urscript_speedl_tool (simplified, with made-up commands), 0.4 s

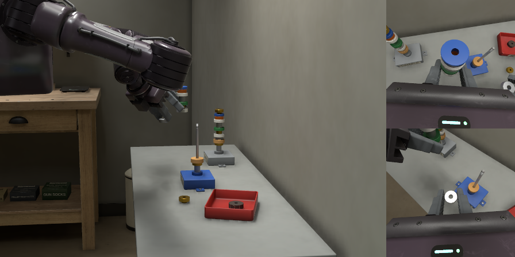R -87 261 1623, 43 71 56, 80 0 -61, 24. L -37 249 1742, 70 71 -12, -17 0 -99, 34. Base. Camera 467, 0 18 98, 100 0 0

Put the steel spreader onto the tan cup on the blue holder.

right: speedl(in_tool([0.101, 0.134, 0.038, 0.00, 0.00, 0.00]), a=5)
right: rq_move(254)
left: speedl(in_tool([0.000, 0.000, 0.000, 0.00, 0.00, 0.00]), a=5)
left: rq_move(255)
set_base([0.000, 0.000, 0.000])
